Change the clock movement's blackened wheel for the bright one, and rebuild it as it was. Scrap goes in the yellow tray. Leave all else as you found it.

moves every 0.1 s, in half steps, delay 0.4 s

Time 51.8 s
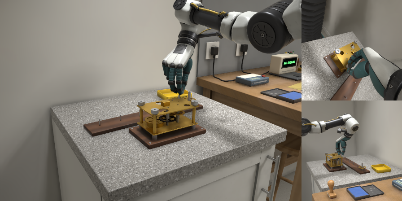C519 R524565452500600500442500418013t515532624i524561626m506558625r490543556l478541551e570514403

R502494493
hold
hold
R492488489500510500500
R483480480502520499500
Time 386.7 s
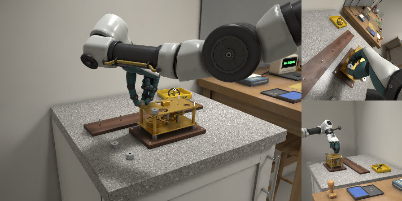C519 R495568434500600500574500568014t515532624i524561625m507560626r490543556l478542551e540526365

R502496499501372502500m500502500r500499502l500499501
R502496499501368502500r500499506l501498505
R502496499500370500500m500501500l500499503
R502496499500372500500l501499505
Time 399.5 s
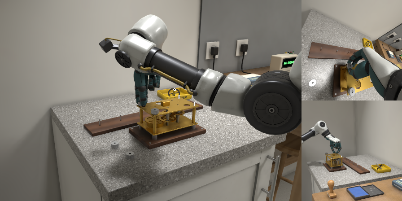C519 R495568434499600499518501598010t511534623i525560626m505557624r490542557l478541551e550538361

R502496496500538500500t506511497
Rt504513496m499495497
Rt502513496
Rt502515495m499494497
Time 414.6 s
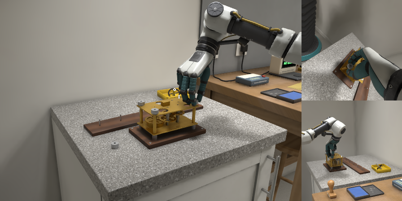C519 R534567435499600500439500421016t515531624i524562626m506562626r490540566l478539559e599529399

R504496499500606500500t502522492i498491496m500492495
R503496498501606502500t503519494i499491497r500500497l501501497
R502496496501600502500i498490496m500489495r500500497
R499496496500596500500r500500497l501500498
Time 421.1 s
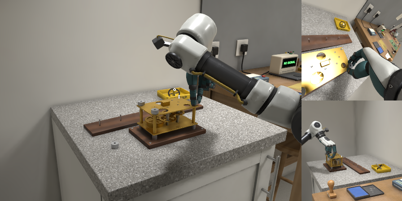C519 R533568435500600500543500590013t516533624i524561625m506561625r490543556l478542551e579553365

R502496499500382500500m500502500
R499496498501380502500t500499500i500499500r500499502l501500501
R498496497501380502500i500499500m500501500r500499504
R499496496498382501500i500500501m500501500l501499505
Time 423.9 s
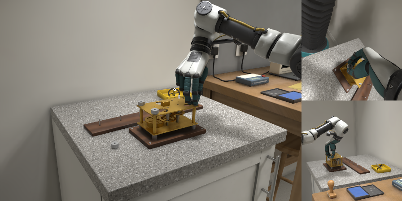C519 R534568435501600500438500421013t515533624i524560625m506561625r490540561l479540555e599530399

R500498497501596502500r500501498
R499496496501592502500l500501499
R499496496500594500500r499501499l500501499
R499498496502598499500
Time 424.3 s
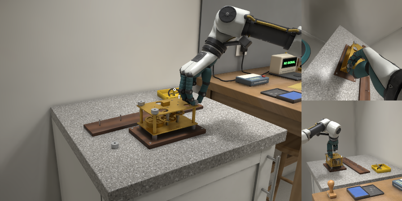C519 R534568435501600500403501475013t515534624i524561625m506562625r490541558l479540553e622525399

R499498498502604499500
R499496498502610499500t502509497r500501499
R500496500502616499500
R499496498502620499500
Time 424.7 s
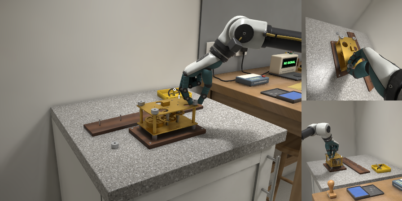C519 R534568435500600499406501535012t515534624i524561625m506562625r490542557l478541551e629528393

R499498498502622499500
R500498497500620497500
R500498497500620497500
R500496497499604496500t500511497i498494499m501497499
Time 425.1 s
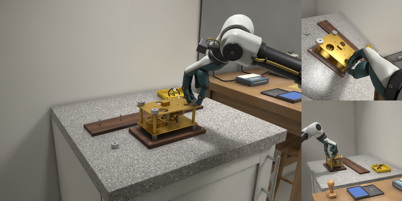C519 R534568435499600499455500589012t516534624i525561625m505560624r490543556l478542551e611549376

R499496498500580497500t500509498i498495499m501498500
R500496497499530498500t500504499i499498500m500499500
R502496496500480500500t501500500i501501500m499500500
R503496498500430500500t501498500i501504500m499502500
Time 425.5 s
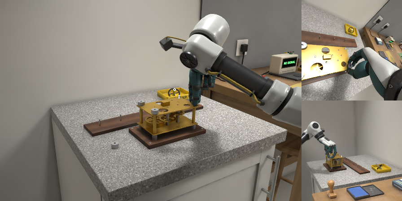C519 R534568435499600500529500596012t516533624i524561625m506559624r490543556l478542551e584554365

R503498498500402500500t501497499m500503499
R502496499500386500500
R500496497500382500500t500499500i500500499
R498496497501380502500i499500500m500501501r500498502l500499502
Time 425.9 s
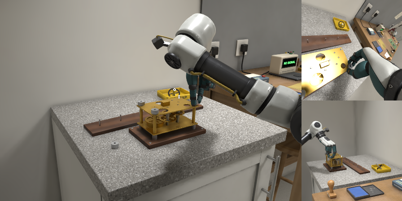C519 R534568435500600499526501597015t516531625i525562625m505560625r490543556l478542551e585554366

R496496495500380500500i499501500m500502501r500498506l501497503
R498496494498384501500t499500500r500500505l500498505
R498496494498388501500r500500503
R498496497497394502500m501501500r500500502l500500503
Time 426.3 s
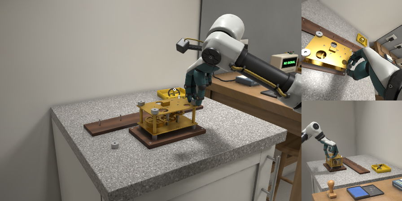C519 R534568435501600500453500588020t516529624i524564625m506563624r490542557l478541551e611549376

R497496500498402501500r500500502
R497496500498406501500r500500502l501500502
R497496500498408501500
R497496500498408501500r500499501
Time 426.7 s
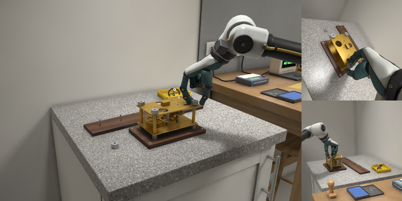C519 R534568435502600500406501534021t515529624i524565625m506565625r490541562l478539556e629529393

R496496498498400501500
R498496497500392503500t500499500r500499501
R498496497498394501500t500505500i500496500m500496500r500500502l500500501
R498496497500410500500t500505500
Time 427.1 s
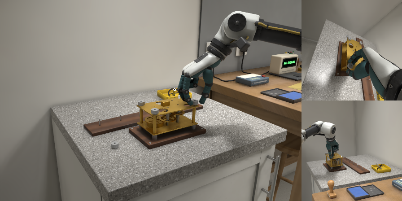C519 R534568435501600500404501474021t515529624i524565625m507565625r490541564l479539558e621526399

Rm500496500l500500501
R502496496502504499500t500499500i500496500m500495500
R503496498502556499500t500504499i500499500m500499500
R506496498502592499500t500509497i499498499m500499499r500500498l500500498
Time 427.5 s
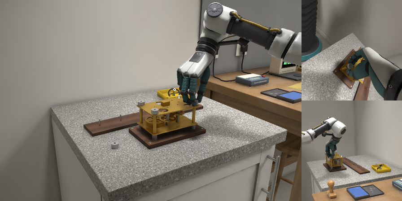C519 R534568435500600500440500420016t515532624i524562625m507562625r490540566l479539559e599530399

R506496498500606500500t501514496i499497499m499497498r500500497l501500497
R503498498500608500500t502511497m499495498
R500496497500602500500t502509498i499494498m499493497r500500497l501501497
R498496497501596502500t502507498m500492497r500500497
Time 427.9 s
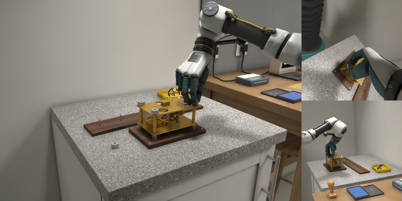C519 R534568435501600501424501435014t515532624i524561625m507561625r490540566l478539559e607529399

R498496497501592502500l500500498
R499496496501594502500m500493497r500500497l500500498
R499496496501598502500
R500496497503604500500t501509497m500494497r500501497l500501498
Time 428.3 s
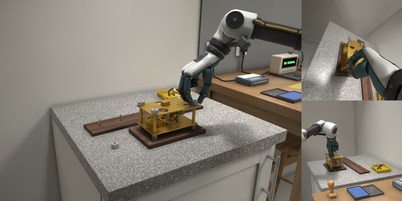C519 R534568435501600500400501497013t515535624i524562625m506562625r490540562l479540555e626524398

R499496498502612499500
R499496498502616499500
R499496498502620499500m500495498r499501498l500501499
R500496497502620499500
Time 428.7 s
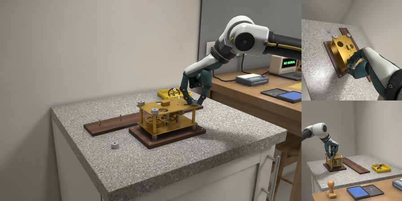C519 R534568435500600500423500564013t516534624i524562625m506561625r490541558l479540553e626535389

R500496497500620497500
R500496497500614497500r500502499
R500496497500596497500
R500496497502568499500
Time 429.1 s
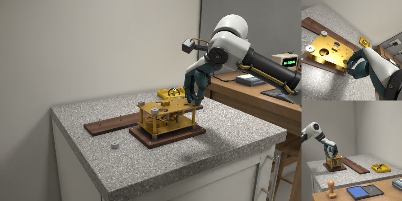C519 R534568435499600499481501598013t516534624i524561625m507560624r490542557l478541552e600553370

R502496499502536499500
hold
hold
R503496498500476500500t500509498i499496499m499496499
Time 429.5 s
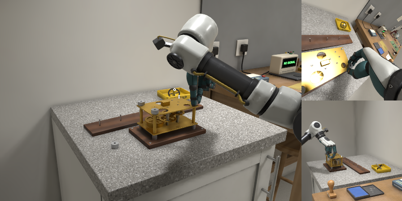C519 R534568435499600499543501590013t516533624i524561625m507560625r490543556l478542551e580553365

R502496499500450500500t500504499i500498499m500498499
R503496498500418500500t500499500i500501500m500501500
R503496498500398500500t500498500i500503500m501503500
R503496498500384500500t500498500m500503500
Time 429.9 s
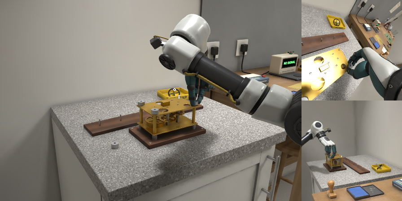C519 R533568435500600500545500589013t516533624i524561625m506560625r490543556l478542551e579552365

R500496497501380502500
R498496497501380502500
R498496497498380501500i500499500
R496496495498384501500t500499500i500499500m500501500r500499502l500499501
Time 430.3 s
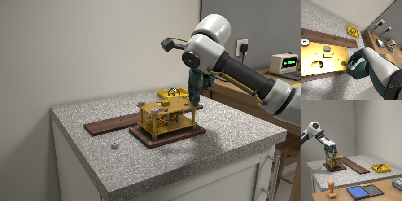C519 R534568435501600499486501599018t516531624i524564625m507562624r490543556l478542551e598554369

R498494494498390501500
R496496495498398501500i500499500
R499494498498402501500l500500501
R497496500497406502500
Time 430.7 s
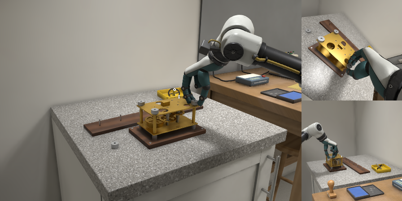C519 R534568435502600500421501561019t516530624i524564625m506563624r490543556l478541552e624538387

R497496500500408503500
R497496500498406501500
R498496497498398501500
R498494497498390501500t499502500i499500500m500499501r500498505l501499504
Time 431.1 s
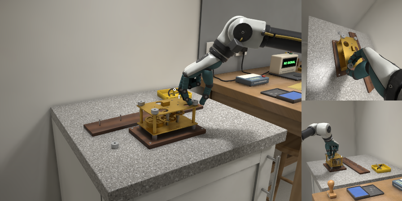C519 R534568435502600500400502500020t516529624i524564625m506565625r490542558l478541553e627525397

R498496497498398501500t499505500m500501501r500498508l501498507
R498496497500418500500i500501500
R499496496502462499500t500504500
R500496497502514499500t500502499i500499500m500498499
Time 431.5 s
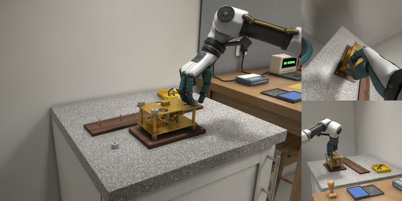C519 R534568435500600500421500439020t516530624i524564625m506564625r490542559l478540554e609529399

R503496498502564499500t500508497i500496499m500495498r500500499l501501498
R506498498502598499500t500512496i499494499m500494498r500500497
R504496495500608500500l501500497
R501496494501606502500t502509498m499496499r500500497l501500497
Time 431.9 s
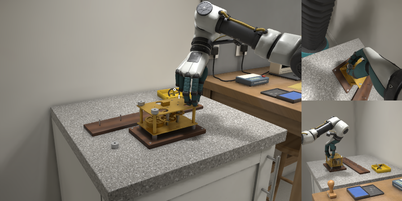C519 R533568435500600500442500418019t516531625i524564625m506565625r490540566l478539560e598530399

R499496496501598502500r500500497
R498496497501592502500m500495498r500500497l500500498
R498496497501592502500t503509497i499495498m500494498r500500497l500500498
R498496497501594502500
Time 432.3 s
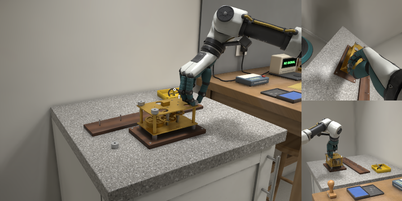C519 R534568435501600500405501470013t514535624i523562625m506563625r490540563l479539557e620526399

R498498497501600502500t502510497i499494498r500501497l500501498
R498496497500608500500
R499496498502616499500
R499496498502618499500r500501499l500501498
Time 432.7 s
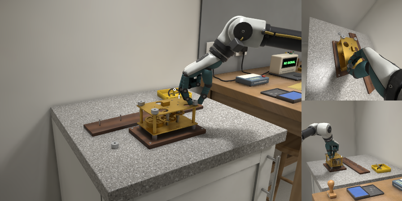C519 R534568435501600500404501529013t515535624i523562625m506562625r490540559l479539554e629527394

R499496498502618499500
R499496498500620497500
R499496498500618497500r499501499
R499496498500608497500
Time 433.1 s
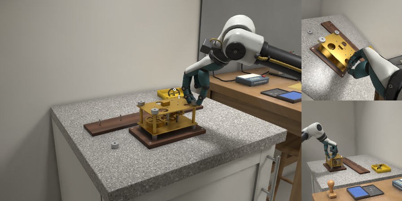C519 R534568435499600499448500586013t516534624i523562625m506561624r490541557l478541552e613548378

R500496497500590497500
R500496497500552497500t500506498i500497499m500498499
R502496499500502497500t500501500i500499500m500499500
R502496499500450500500t500498500i500502500m500502500r501500500
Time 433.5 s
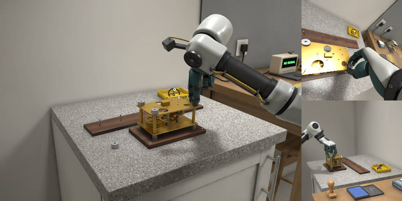C519 R534568435499600500522501598013t516534624i523562625m506560624r490542556l478541551e586554366

R503496498500412500500t501497500i500504500m500503500
R503496498500390500500i500503500
R502496499500382500500i500501500
R500496497500378500500t500499500i500499500r499499502l500499501
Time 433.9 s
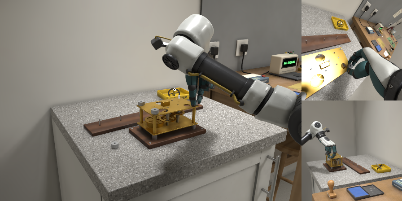C519 R534568435500600500532500595015t516532625i523562625m506561624r490542556l478541551e583553365

R499498496498378501500
R498498494498380501500l500500501
R498496494498386501500t499499500m500501500r500500502l501499503
R496496495500390503500
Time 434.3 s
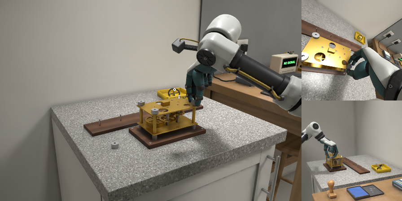C519 R534568435501600500461500592020t516530624i523565625m506564624r490542557l478541551e607551374

R496496495498398504500r500500502l500500502
R498496497497404502500l500500501
R499494498498406501500r500499501
R497496500498406501500
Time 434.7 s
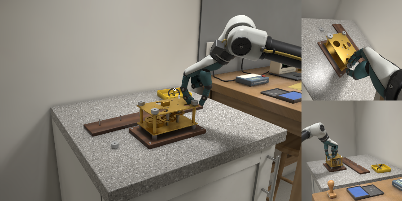C519 R534568435502600501409501541021t515529624i524565625m506564624r490541559l479540554e628531392

R496496498498402501500
R496496495498394501500
R496494495500392500500t500505500i500501500m500497501r500500505l501499505
R498496497500404500500
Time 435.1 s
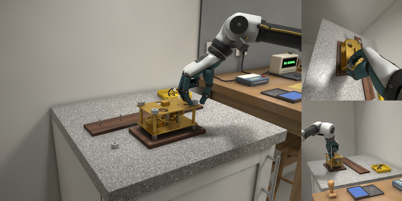C519 R534568435501600501402501480021t515529624i524565625m506565624r490541561l478540555e623525399

R498496497500426500500m500496500r500500504
R500496497500458500500t500499500m500495500
Rt500504499i500499500m500499499
Rt500509498i500497500m500498499r500500498l500501498
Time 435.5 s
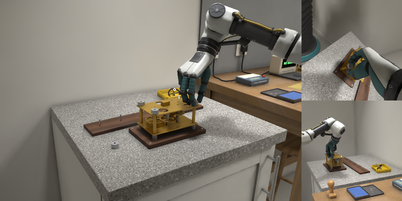C519 R534568435500600500436500423018t515532624i524565625m506563625r490540565l479539559e601530399

R503496498502500499500t500508498m500499499r500500497l501500497
Rt500506498l501500497
R499498496500514500500t501506498m500496498r500500497l501500497
R499496496500538500500t501507498i500499499r500500497
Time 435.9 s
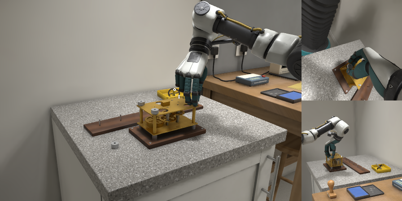C519 R534568435500600500451500413016t515532625i524565625m506561625r490540566l479539559e594530399

R502496496500568500500t501508498l500500498
R505496496500594500500t501509498i499498499r500500497l500500498
R504496495500606500500t502510497m500496499l500501498
R504496495500604500500t502510497i499496499r500501497l500501498
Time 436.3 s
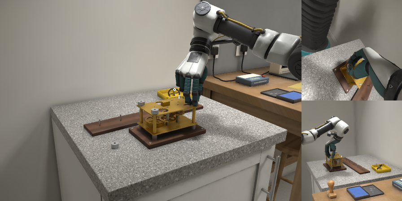C519 R533568435500600500443500418014t515533624i524563625m506560625r490540562l479539555e597530399

R501496494501600502500m500494498
R498496494501596502500t502508498l500501499
R498496494501592502500r500501498l500501499
R498496494501594502500
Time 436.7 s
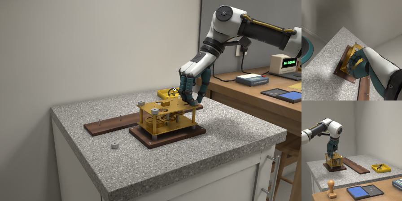C519 R534568435501600500406501467013t515535624i523564625m506561625r490540559l479540553e619526399

R499496496501600502500
R499496496500608500500t502509497r499502499l500501499
R498496497500614500500
R498496497502620499500
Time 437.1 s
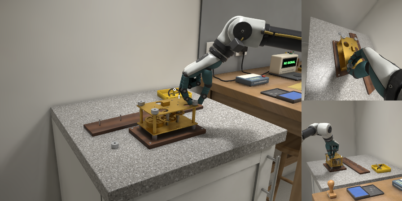C519 R534568435501600500404501527013t515534624i523563625m506561625r490542556l478541552e629527395

R498496497502620499500
R498496497502620499500
R499496498500620497500
R499496498500612497500
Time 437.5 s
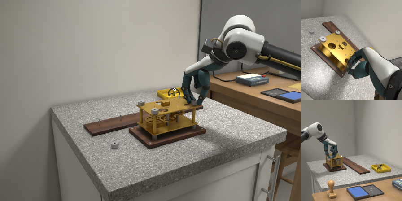C519 R534568435500600499446501584013t515534624i523563625m506560625r490543556l478542551e614547379

R499496498500594497500
R499496498500560497500t501506498i500498499m500498499
R499496498502508499500t500501500i500499500m500499500
R502496499502458499500t500499500i500502500m500502500
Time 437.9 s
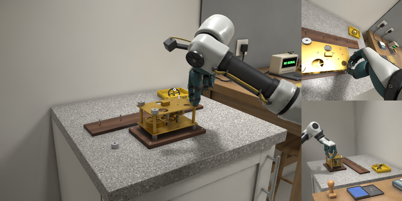C519 R534568434499600499527501596013t515534624i523563625m506559624r490543556l478542551e587554366

R502496499502416499500t501498500i500503500m500503500
R502496499500392500500i500503500
R502496499500384500500i500500501
R502496499500382500500i500497500
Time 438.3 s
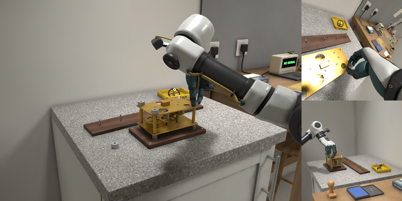C519 R534568435500600500533501594015t515532624i524563625m506560625r490543556l478542551e583553365

R500496497500380500500i500497500
R499496496498382501500
R499496496498384501500
R499496496498392501500
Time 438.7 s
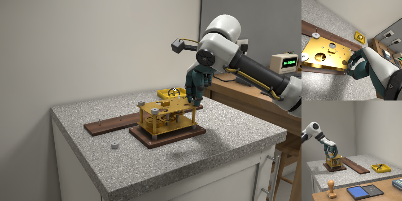C519 R534568435501600500462500592018t516531624i524564625m506563625r490543556l478542551e607551374

R499496498498400501500
R499496498498406501500
R498496501498408501500i499498499
R498496501498408501500
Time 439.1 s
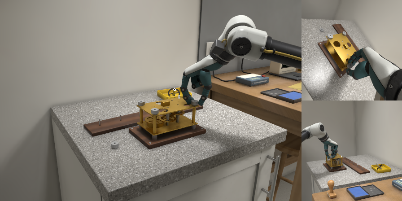C519 R534568435501600500409501541018t516531624i524564625m506563625r490543556l478542551e628531392

R500496500498404501500m500499499
R499496498498396501500
R498496497500390500500t499504500i501502500m500501500r500497511l501497509
R498496497500400500500i501502501
